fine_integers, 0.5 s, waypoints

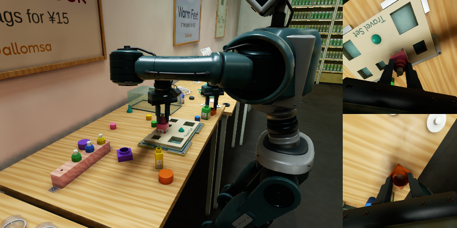R 308 -277 885, 0 1 -100, -72 -70 -1, 35. L 397 79 930, 0 1 -100, 55 83 0, 27. Base. Camera -37 808 1283, 44 -82 -36, -88 -48 1
30766,-27723,88546,-28843,12188,5,3494,39716,7938,92987,-9046,-30065,-87,2710,0,0,0

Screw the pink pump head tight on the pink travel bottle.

30781,-27743,88539,-28846,12176,2,3060,39724,7948,92777,-23467,-20853,-19,2121,-3,-4,-1
